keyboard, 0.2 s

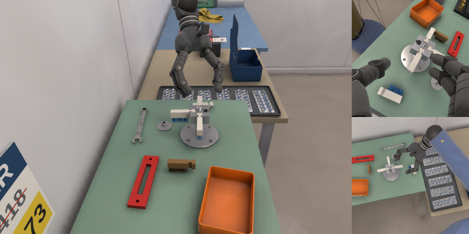R 57 364 629, 14 72 -68, -92 -16 -36, 78, tips 0 -51 177, 15 50 178, -15 49 178. Base. Camera 1360, -3 59 80, 100 5 0

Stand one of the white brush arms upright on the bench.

> d3 f12 w23 k4 e4 l1 x1
